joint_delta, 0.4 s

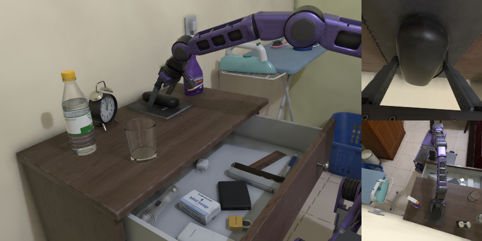R joints 68 68 -5 38 -7 40 20, 268 -790 893, 5 -57 -82, 100 9 -1, 80. Torso joints 77. Camera 929 12 1271, -63 -66 -41, -70 71 -6

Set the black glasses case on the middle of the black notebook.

R492400507632477470518500
